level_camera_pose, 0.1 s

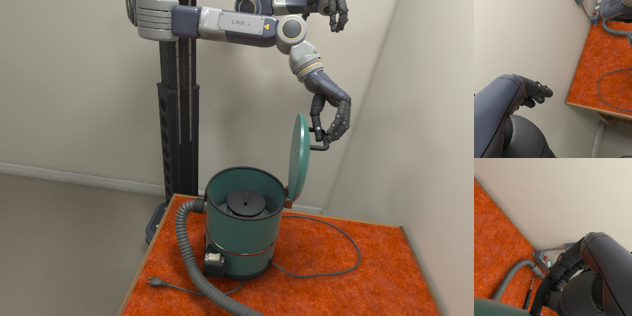R 222 311 567, -10 86 -50, 97 -3 -25, 1, tips 14 36 125, 21 49 124, 3 56 126, -13 54 122, -28 51 110. L 250 133 926, 0 100 0, -61 0 79, 96, tips 15 12 123, 21 -106 124, 4 -106 125, -13 -107 122, -28 -104 102. Camera 730, 4 56 83, 100 -8 0
R555578392490586450597497475001t500500500i500500500m500500500r500500500l500500500 L563533481500600500439500579096t500500500i500500500m500500500r500500500l500500500

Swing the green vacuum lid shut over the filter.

R544576393501586449595484474000t502518494i500497498m501494497r501494497 L562533482500600500439500579096
